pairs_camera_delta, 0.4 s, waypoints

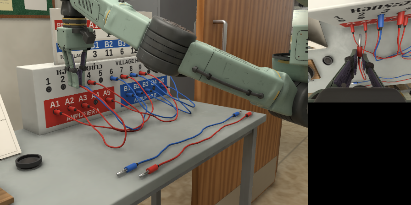R -217 -62 876, -3 96 29, 74 -18 65, 12. Base. Camera 324, -1 -97 -25

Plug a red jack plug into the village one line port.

position x=-42 y=+21 z=-2 rotation rx=+0.0 ry=-8.2 rz=-1.5 grip=-12
